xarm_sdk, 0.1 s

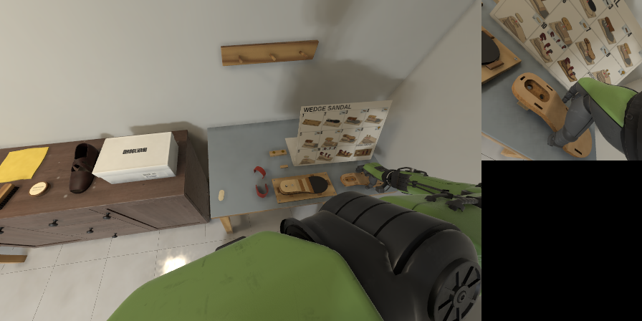R 206 -696 31, -3 -16 -99, 97 -25 1, 50, tips 15 2 124, 15 91 126, 6 43 75, -10 40 66. Base. Head -22 58. Camera 114 -27 731, 49 -20 -85, -38 -93 0
arm.set_servo_cartesian([205.9, -695.9, 30.7, 179.3, 9.6, 75.6])
arm.set_gripper_position(445)
arm.move_thumb(14.8, 2.0, 124.4)
arm.move_index(15.1, 91.0, 125.7)
arm.move_middle(6.3, 43.5, 74.8)
arm.move_ring(-9.6, 40.3, 66.1)
base.move(0.0, 0.0, 0.0)
head.move(-22.0, 58.0)

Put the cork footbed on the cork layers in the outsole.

arm.set_servo_cartesian([205.7, -695.6, 28.0, 179.2, 9.8, 75.3])
arm.set_gripper_position(446)
arm.move_thumb(14.8, 2.1, 124.5)
arm.move_index(15.1, 90.8, 125.5)
arm.move_ring(-9.5, 40.2, 66.1)
